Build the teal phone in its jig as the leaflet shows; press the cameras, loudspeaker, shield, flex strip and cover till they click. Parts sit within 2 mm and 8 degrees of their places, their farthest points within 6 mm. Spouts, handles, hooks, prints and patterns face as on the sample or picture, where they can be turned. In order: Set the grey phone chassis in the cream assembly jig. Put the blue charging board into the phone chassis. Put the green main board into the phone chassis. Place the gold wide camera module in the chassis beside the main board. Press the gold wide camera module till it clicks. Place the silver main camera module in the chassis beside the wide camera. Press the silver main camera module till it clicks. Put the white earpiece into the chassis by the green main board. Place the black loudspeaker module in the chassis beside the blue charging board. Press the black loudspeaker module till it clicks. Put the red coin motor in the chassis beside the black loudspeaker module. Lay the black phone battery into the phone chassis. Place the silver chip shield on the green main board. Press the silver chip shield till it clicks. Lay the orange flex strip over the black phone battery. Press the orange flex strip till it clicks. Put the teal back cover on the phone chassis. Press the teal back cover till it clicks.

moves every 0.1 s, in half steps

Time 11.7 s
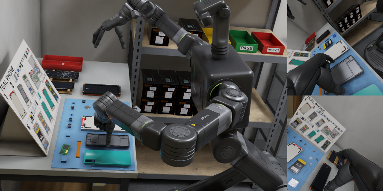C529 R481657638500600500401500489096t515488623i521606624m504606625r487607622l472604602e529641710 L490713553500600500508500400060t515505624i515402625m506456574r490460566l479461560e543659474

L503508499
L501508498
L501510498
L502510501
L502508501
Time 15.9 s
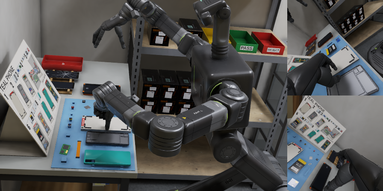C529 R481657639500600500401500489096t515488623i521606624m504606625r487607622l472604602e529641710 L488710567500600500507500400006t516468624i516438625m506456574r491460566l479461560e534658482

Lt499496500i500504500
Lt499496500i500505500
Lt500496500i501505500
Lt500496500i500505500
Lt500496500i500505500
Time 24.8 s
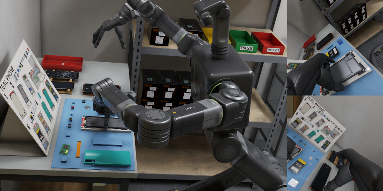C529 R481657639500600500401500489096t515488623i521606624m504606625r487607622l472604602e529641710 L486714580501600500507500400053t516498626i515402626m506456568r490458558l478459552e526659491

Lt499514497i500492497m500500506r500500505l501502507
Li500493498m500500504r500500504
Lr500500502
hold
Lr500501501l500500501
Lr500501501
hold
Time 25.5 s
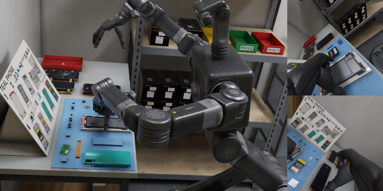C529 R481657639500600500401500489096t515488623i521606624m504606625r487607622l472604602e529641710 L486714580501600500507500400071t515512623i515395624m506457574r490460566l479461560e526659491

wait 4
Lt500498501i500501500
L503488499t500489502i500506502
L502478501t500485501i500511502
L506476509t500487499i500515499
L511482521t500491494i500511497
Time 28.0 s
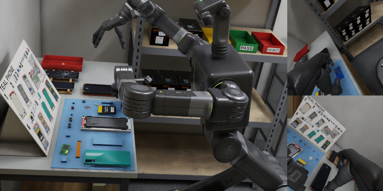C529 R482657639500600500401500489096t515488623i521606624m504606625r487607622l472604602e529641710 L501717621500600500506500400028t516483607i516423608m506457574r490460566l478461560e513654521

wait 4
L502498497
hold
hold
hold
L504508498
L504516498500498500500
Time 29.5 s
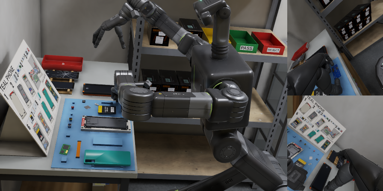C529 R481657639500600500401500489096t515488623i521606624m504606625r487607622l472604602e529641710 L501722620500600500507500400028t516483607i516424607m506457574r490460566l478461560e513657521

hold
hold
Li499499500
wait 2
Lt500495500i500504501
hold
Li501505501
Lt501498500i501505500
Lt500500499i500502499
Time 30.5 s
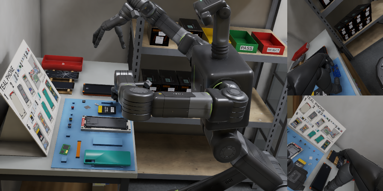C529 R481657639500600500401500489096t515488623i521606624m504606625r487607622l472604602e529641710 L502721621500600500507500400023t516480607i517426608m506457574r490460566l478461560e513657521

Lt500498498i500504498m500500497r500500497l501500497
L502498497t500497499
L501490498499500502500m500500497r500500497
L501478498m500500497r500500497l501500497
L502466497t500496499i501505499m500500497e501476498
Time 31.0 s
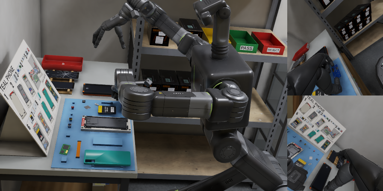C529 R481657639500600500401500489096t515488623i521606624m504606625r487607622l472604602e529641710 L502719620500600500507500400024t516480607i516426607m506456570r490460561l479461556e513656521

L503462480m500500497r500500497l500500498
L501468452
L500478423m500500497r500499498l500499498
L501490402
L501496398e538504411
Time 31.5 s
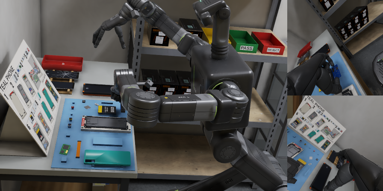C529 R481657638500600500401500489096t515488623i521606624m504606625r487607622l472604602e529641710 L501714604499600500507500400024t516480607i517426608m506456566r490459559l479460553e517653507

L501498398m500499499r500499499l500499499e544504412
L501498402e546508420
L502500408499502497500e547512426
L501502428
L501508452
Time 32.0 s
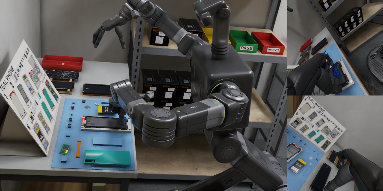C529 R482657639500600500401500489096t515488623i521606624m504606625r487607622l472604602e529641710 L501714582500600500506500400024t516480607i517426608m506455565r490459558l478459552e529655487

L501508475
L502504489
hold
hold
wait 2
L501502498499496497500
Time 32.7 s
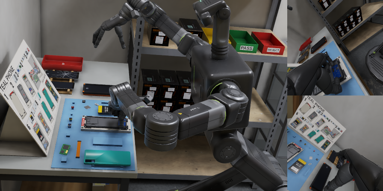C529 R481657639500600500401500489096t515488623i521606624m504606625r487607622l472604602e529641710 L501715580501600500506500400024t516480607i517426608m506455565r490459558l478459552e531656485

L500506500500494496500
L502508501502494497500
L503506499
hold
hold
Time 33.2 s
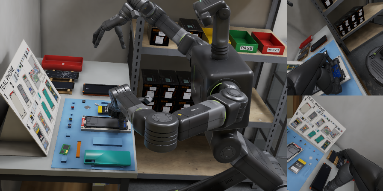C529 R481657639500600500401500489096t515488623i521606624m504606625r487607622l472604602e529641710 L501717580503600500510500400024t516480607i517426608m506455565r490459558l478459552e531657485

hold
hold
hold
hold
L500498500499502502500
hold
hold
hold
hold
hold
L503498499
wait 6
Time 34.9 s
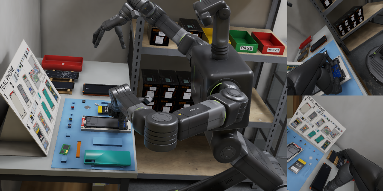C529 R481657639500600500401500489096t515488623i521606624m504606625r487607622l472604602e529641710 L501717580502600500509500400024t516480607i517426608m506455565r490459558l478459552e531657485

Lt500498500i500502500
Lt501500500i500501500
Lt500501500i500499500
Lt499502500i500498500
Lt499503500i500497500
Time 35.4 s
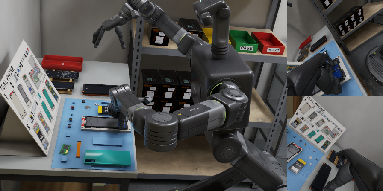C529 R481657639500600500401500489096t515488623i521606624m504606625r487607622l472604602e529641710 L501717580502600500509500400026t516482607i517425608m506455565r490459558l478459552e531657485

Lt500502500m500501504r500500502l500501502
L503494499m500501507l501503503
L503488499l501502503
L499484497501496498500m500500504r500500502l501501502
L494484491501492498500m500500502l500500502
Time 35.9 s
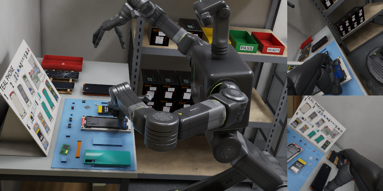C529 R481657639500600500401500489096t515488623i521606624m504606625r487607622l472604602e529641710 L501715579503600500511500401028t516483607i517423608m506457572r490459561l479462556e531656485

L484488481503486499500m500500502r500500502
L474492470504478498500r500500502l500500502
L465496462504470498500m500500501e522494479
L459498459504466498500r500500502l500500502e522494479
L456498457504464498500r500500502e523496477
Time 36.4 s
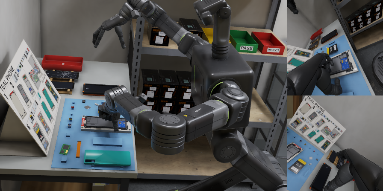C529 R482657639500600500401500489096t515488623i521606624m504606625r487607622l472604602e529640710 L492714571504600504534503406028t516483607i517423608m506457574r490459564l479462558e535655480

L455500454505464496500l500499501e519500481
L454498453505464499500r500501502e520496482
L457498455505464499500
L458496458505464499500
L457500455505462496500
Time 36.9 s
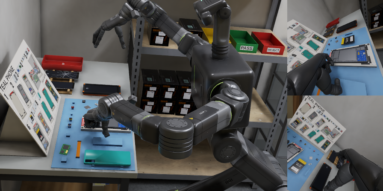C529 R482657638500600500401500489096t515488623i521606624m504606625r487607622l472604602e529641710 L480714560505599511562506422028t516483607i517423608m506457574r490460566l478461559e540655476

L455498454505462496500
L454498456504464498500
L456498457504464498500
L458498458504464498500
L457496455505464499500e504492498
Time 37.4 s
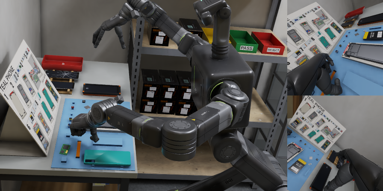C529 R481657638500600500401500489096t515488623i521606624m504606625r487607622l472604602e529641710 L468714549504599517584506447028t516483607i517423608m506457574r490460566l478461559e543655474

L457496455505464499500
L457498455504464498500
L458498458504464498500
L458498461504464498500
L464500464504468498500
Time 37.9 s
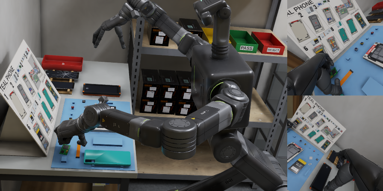C529 R481657638500600500401500489096t515488623i521606624m504606625r487607622l472604602e529641710 L458714539500598521596505473028t516483607i517423608m506457574r490460566l478461559e542654474

L470504468504474498500
L480508479503482499500
L490508489
hold
L503500499
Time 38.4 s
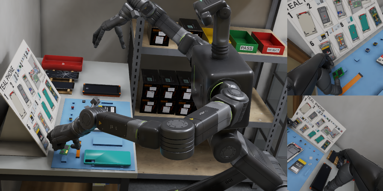C529 R481657638500600500401500489096t515488623i521606624m504606625r487607622l472604602e529641710 L453716534498597523599505487028t516483607i517423608m506457574r490460566l478461559e541655475

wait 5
L502498501
hold
hold
L502506501t500495500i500505500
L502512501
L502516501i500505500e495500504
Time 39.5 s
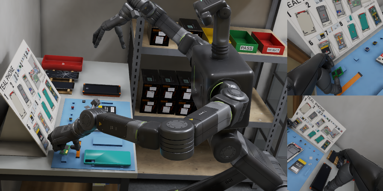C529 R482657638500600500401500489096t515488623i521606624m504606625r487607622l472604602e529641710 L453717534498597523599505487022t516480607i517427608m506457574r490460566l478461559e541656475

L502512501t500498500
L502508501t500500499i500502499
L502506501t500495498i501507497m500500498r500500498l501500499
L500502500t501499500i500499500m500500501r499500500l500500501
Li500498501m500500501r500500501l500500501
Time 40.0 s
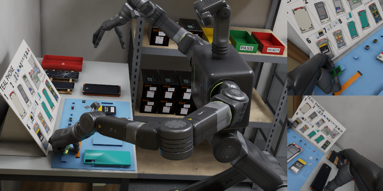C529 R481657638500600500401500489096t515488623i521606624m504606625r487607622l472604602e529641710 L453720534498597523599505487015t516475605i517433606m506457573r490460565l479461559e541656476

Lr500500501
Lt500501500
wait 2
Lt500495500i500505500
hold
Li500505500
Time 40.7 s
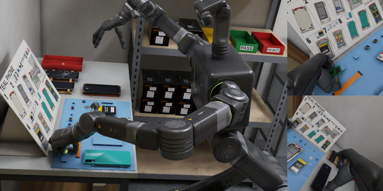C529 R481657638500600500401500489096t515488623i521606624m504606625r487607622l472604602e529641710 L453720534498597523599505487013t517473606i517434608m506457574r490460566l478461560e541656476

Li500505500
Lt500502500i500501500
Lt500499499i500503498m500500498r500500498l500500498
L503496499i501503498m500500497r500500497l501500497
L503490499t501496499i501504499m500500497r500500497
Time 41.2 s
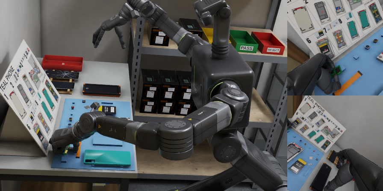C529 R481657638500600500401500489096t515488623i521606624m504606625r487607622l472604602e529641710 L453720534498597523599505487010t517472606i518437607m506457572r490460564l479461557e541656476

L503478502m500500497r500500497l501499497
L503468507t500497500i500503500m500500497r500500497
L507470511500498500500t500497501i500503501m500500504r500500503l500500503
Lt500497501i500503501l500501504
Lt500496501i500504501
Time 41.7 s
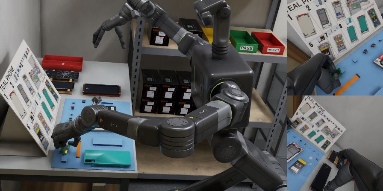C529 R482657639500600500401500489096t515488623i521606624m504606625r487607622l472604602e529641710 L454715536498597523599505488003t518467606i518441608m506457574r490460565l479461559e541654475

Lt500496500i500505500
Li501505500
Lt500497500i501505500
hold
L502496501t500502500i499494500
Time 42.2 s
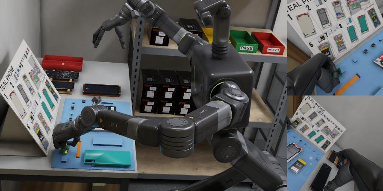C529 R481657638500600500401500489096t515488623i521606624m504606625r487607622l472604602e529641710 L453715536498597523599505488000t518463607i519448608m506457574r490460566l479461559e541654475

L502492501t500508500i498487499
L503488499t499513500i497483500
L500494496t499511500i498488500
L497506493500502500500
L495512492500504500500
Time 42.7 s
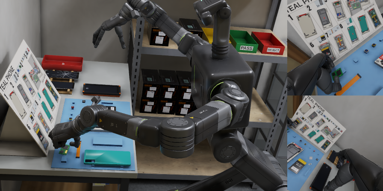C529 R482657638500600500401500489096t515488623i521606624m504606625r487607622l472604602e529641710 L453715535498597523599505487018t517476607i517430608m506457575r490460566l479461559e541654475

L495512492498504499500
hold
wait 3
L501498498
hold
hold
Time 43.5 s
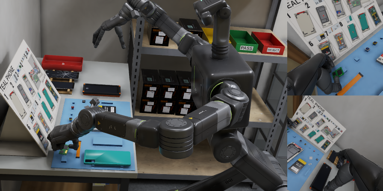C529 R481657638500600500401500489096t515488623i521606624m504606625r487607622l472604602e529641710 L452716534499598522599504485018t517477607i517429608m506457575r490460566l479461559e541655476

hold
L502506501
L502512501
L502516501
L502512501
L502508501
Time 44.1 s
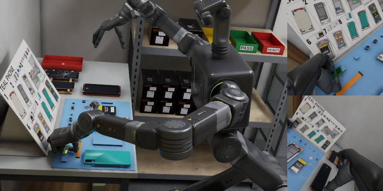C529 R481657638500600500401500489096t515488623i521606624m504606625r487607622l472604602e529641710 L452719534499598522599504485018t517477607i517429608m506457575r490460566l479461559e540656476

L503506499
hold
hold
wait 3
Lt501495500i501505500
hold
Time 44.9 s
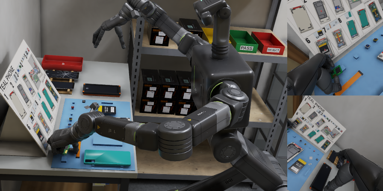C529 R481657638500600500401500489096t515488623i521606624m504606625r487607622l472604602e529641710 L452721534499598522599504485017t517476607i517430608m506457575r490460566l479461559e540657476

Li501505500
Li500505500
Lt499502499i500501499
Lt499499498i500503498m500500498r500500499l500500499
L502496501t500498498m500500497r500500497l500500497
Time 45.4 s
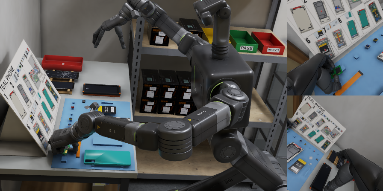C529 R481657638500600500401500489096t515488623i521606624m504606625r487607622l472604602e529641710 L452720534499598522599504485013t517474606i518435607m506457574r490460566l479461559e540657476

L502490501t501496499i501504499m500500497l501500497
L503478502m500500497r500500497
L504468505t500497499m500500497r500500497l501499498
L511468521497498501500m500500497l500500498
L522474548494494499500m500500497r500500497l500500498e487476513
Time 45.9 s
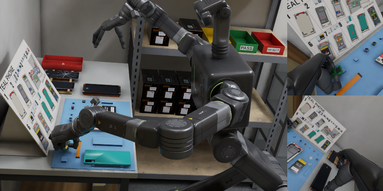C529 R482657638500600500401500489096t515488623i521606624m504606625r487607622l472604602e529641710 L453715536499598522599504486012t518473607i518434608m506457569r490460561l479460555e540655476

L534484575489490498500e476472525
L540492588489488498500m500500497r500499498l500499498e463478538
L542496596487488499500e454484549
L542498596487488499500e450482559
L542498596488488497500i500505498m500499499r499499499l500499499
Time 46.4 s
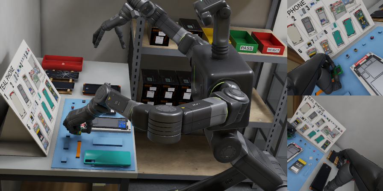C529 R481657639500600500401500489096t515488623i521606624m504606625r487607622l472604602e529641710 L463714557499599511600502495012t518473607i518434608m506457565r491459558l479460553e531649486

L543496594488488497500
L542500589488488497500
L539498582489490498500e456486581
L530502565491492499500
L521506543494494499500
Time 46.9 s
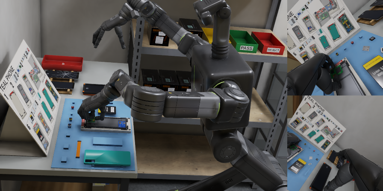C529 R481658639500600500401500489096t515488623i521606624m504606625r487607622l472604602e529641710 L472714579500600501600500505013t518473607i517434608m506456564r490459558l478459552e519646505

L513506522
L508504507
hold
hold
hold
hold
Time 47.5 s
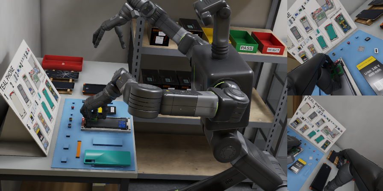C529 R481657639500600500401500489096t515488623i521606624m504606625r487607622l472604602e529641710 L474715582500600500600500506013t518473607i517434608m506456564r490459558l478459552e518646509

L501504498508500502500
L500508496515502502500
L501508494
L502506497
L503502499
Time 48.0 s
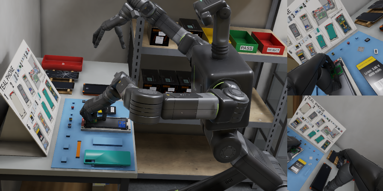C529 R481657638500600500401500489096t515488623i521606624m504606625r487607622l472604602e529641710 L473717582500600507600500505013t518473607i517434608m506456564r490459558l478459552e519649505

Lt498498499i501505498r500499500
hold
hold
hold
hold
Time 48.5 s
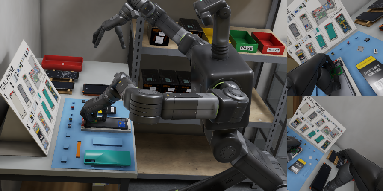C529 R481657639500600500401500489096t515488623i521606624m504606625r487607622l472604602e529641710 L473717582500600507600500505013t516473607i518435608m506456564r490458558l478459552e519649505

L503498499502498501500
L503498499502494501500
hold
hold
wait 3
L502498497500498500500
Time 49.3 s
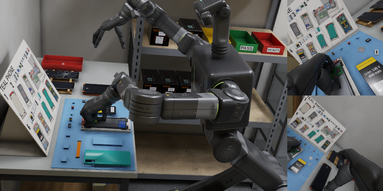C529 R481657639500600500401500489096t515488623i521606624m504606625r487607622l472604602e529641710 L474717582499600507600500508013t516473607i518435608m506456564r490458558l478459552e519649506

L504498498501494498500
L503498499t501498498
hold
hold
hold
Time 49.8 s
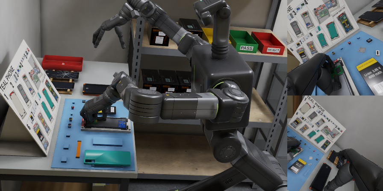C529 R481657639500600500401500489096t515488623i521606624m504606625r487607622l472604602e529641710 L474717582500600508599499511013t518473607i518435608m506456564r490458558l478459552e518650506

hold
Lt499499499i500502499
Lt499500500i500501500
Lt500501500i500499500
Lt500502500i500498500
Lt500503500i500497500
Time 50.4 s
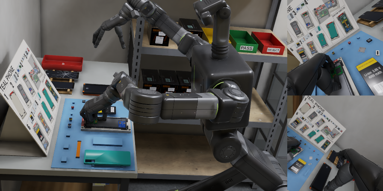C529 R481657639500600500401500489096t515488623i521606624m504606625r487607622l472604602e529641710 L474717582500600508599499511013t517474607i517434608m506456564r490458558l478459552e518650506

Lt500501500m500501504r500502503l500501503
L501494498m500501505l500501504
L501488498m500500505r500502503
L501482498501502503500m500500504r500500502l501501504
L498482499501506503500m500500504r500500502
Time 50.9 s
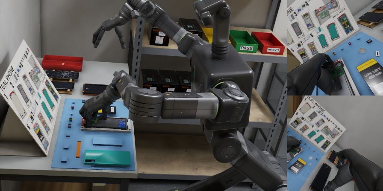C529 R481657639500600500401500489096t515488623i521606624m504606625r487607622l472604602e529641710 L474716582499600508599500510016t517475607i517431608m506456570r490460561l478460556e519649506

L494486499500516500500m500500503r500500502e506490490
L487490499500526500500m500500502r500500502l500500502e507490488
L484494500499534502500r500500502
L484498500499538502500m500500501r500500502
L482498499499538502500r500500502
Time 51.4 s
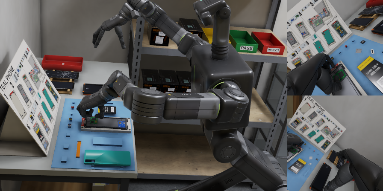C529 R481657639500600500401500489096t515488623i521606624m504606625r487607622l472604602e529641710 L470714582500600507599501486016t517475607i517431608m506457574r490460565l478461559e521647502

L481498500499538502500
L481498500499540502500
L481498500499540502500
L481498500499540502500e502500497
L483498501499540502500e499500502
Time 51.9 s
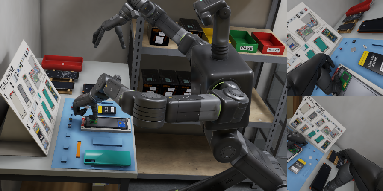C529 R481657639500600500401500489096t515488623i521606624m504606625r487607622l472604602e529641710 L465714583501600505588501453016t517475607i517431608m506457574r490460566l478461560e522649500

L481496500498540503500
L481498500498540503500
L481496500499540502500
L483498501499540502500
L483498501499540502500
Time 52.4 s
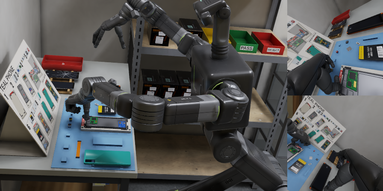C529 R481657639500600500401500489096t515488623i521606624m504606625r487607622l472604602e529641710 L459714583501600503566501425016t517475607i517431608m506457574r490460566l478461560e520653501

L481498500499540502500
L481498500499540502500
L483498501498540503500
L483498501498540503500
L481498500498540503500
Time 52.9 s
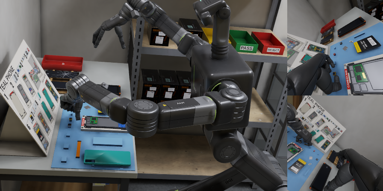C529 R481657639500600500401500489096t515488623i521606624m504606625r487607622l472604602e529641710 L454714584501600501536501407016t517475607i517431608m506457574r490460566l478461560e517661507

L481498500499540502500e484514549
L484498500499536502500
L488502500499530502500
L494510499499520502500
L497510498499510502500
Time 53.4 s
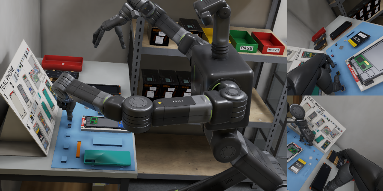C529 R481657639500600500401500489096t515488623i521606624m504606625r487607622l472604602e529641710 L450715584500600500508500400016t517475607i517431608m506457574r490460566l478461560e514665518

hold
hold
hold
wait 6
L502502497t500495500i500506500
L502508497
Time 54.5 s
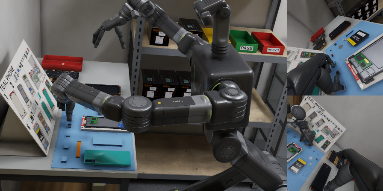C529 R481657639500600500401500489096t515488623i521606624m504606625r487607622l472604602e529641710 L450716584500600500507500400016t517475607i517432608m506457574r490460566l478461560e514665519

L501510498
L503508499500502500500t500498500
L503506499t500498500
L503504499t500500498i501503498
Lt500500499i500500499
